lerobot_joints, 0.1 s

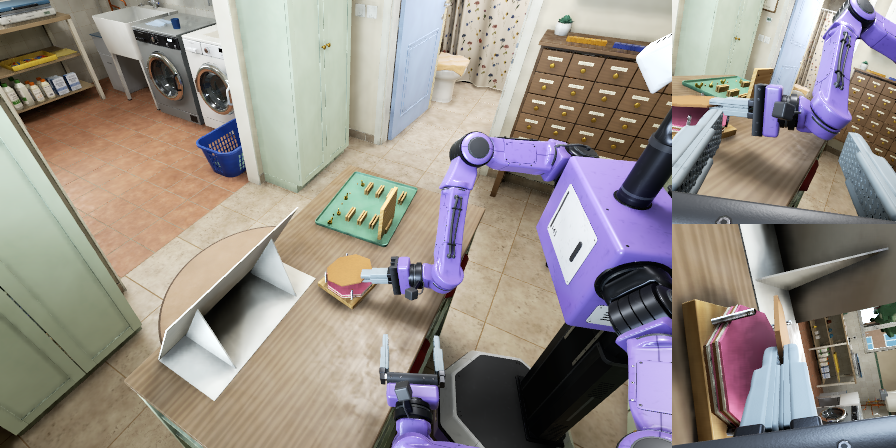R joints 102 -6 49 93 -6 97 20, 589 54 82, 97 -1 -24, 23 -13 96, 3. L joints 118 72 29 91 50 -95 90, 468 285 163, 8 -100 6, -99 -7 13, 94. Torso joints 774. Base. Camera 542 710 868, 14 -73 -67, -98 -19 -1
{"right_j1.pos": 102.3, "right_j2.pos": -5.5, "right_j3.pos": 48.7, "right_j4.pos": 93.4, "right_j5.pos": -6.0, "right_j6.pos": 96.7, "right_j7.pos": 19.5, "right_grip.pos": 3, "left_j1.pos": 118.1, "left_j2.pos": 72.3, "left_j3.pos": 28.6, "left_j4.pos": 91.1, "left_j5.pos": 49.7, "left_j6.pos": -94.6, "left_j7.pos": 90.1, "left_grip.pos": 100, "t1.pos": 774.3, "forward.pos": 0.0, "left.pos": 0.0, "turn_left.pos": 0.0}

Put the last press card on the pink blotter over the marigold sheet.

{"right_j1.pos": 100.1, "right_j2.pos": -9.5, "right_j3.pos": 44.5, "right_j4.pos": 90.3, "right_j5.pos": -9.2, "right_j6.pos": 99.9, "right_j7.pos": 20.5, "right_grip.pos": 0, "left_j1.pos": 118.1, "left_j2.pos": 72.4, "left_j3.pos": 28.6, "left_j4.pos": 91.1, "left_j5.pos": 49.7, "left_j6.pos": -94.7, "left_j7.pos": 90.1, "left_grip.pos": 100, "t1.pos": 774.3, "forward.pos": 0.0, "left.pos": 0.1, "turn_left.pos": 0.0}
